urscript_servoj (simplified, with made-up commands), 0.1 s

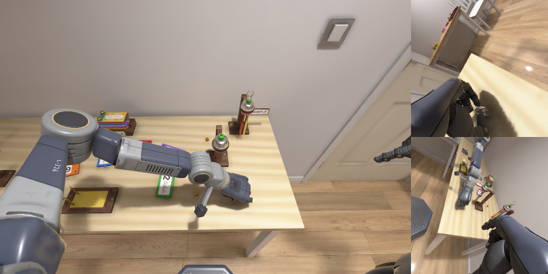R joints 96 81 -61 85 116 -106 -67, 328 -449 295, 0 1 -100, 42 91 1, 72, tips 15 -12 123, 15 106 123, 7 43 74, -10 40 66, -21 39 60. L joints 11 76 -118 88 81 -22 -31, 383 -106 14, 25 -7 -97, 27 96 0, 7, tips 18 -31 107, 18 -62 107, 6 -43 75, -10 -40 66, -21 -39 59. Torso joints 557. Base. Head 0 49. Camera 111 -2 655, 65 0 -76, 0 -100 0
right: servoj([1.6760, 1.4168, -1.0716, 1.4820, 2.0255, -1.8581, -1.1617])
right: rq_move(65)
right: set_thumb([0.015, -0.012, 0.123])
right: set_index([0.015, 0.106, 0.123])
right: set_middle([0.007, 0.043, 0.074])
right: set_ring([-0.010, 0.040, 0.066])
right: set_little([-0.021, 0.039, 0.060])
left: servoj([0.1894, 1.3346, -2.0676, 1.5297, 1.4179, -0.3897, -0.5484])
left: rq_move(237)
left: set_thumb([0.018, -0.031, 0.107])
left: set_index([0.018, -0.062, 0.107])
left: set_middle([0.006, -0.043, 0.075])
left: set_ring([-0.010, -0.040, 0.066])
left: set_little([-0.021, -0.039, 0.059])
set_torso([0.557])
set_base([0.000, 0.000, 0.0000])
set_head([0.0000, 0.8614])

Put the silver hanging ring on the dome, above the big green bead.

right: rq_move(66)
right: set_index([0.015, 0.106, 0.124])
left: servoj([0.1859, 1.3205, -2.0707, 1.5130, 1.4213, -0.3835, -0.5626])
left: rq_move(238)
left: set_thumb([0.018, -0.031, 0.106])
left: set_middle([0.006, -0.043, 0.074])
set_base([0.000, 0.000, -0.0003])
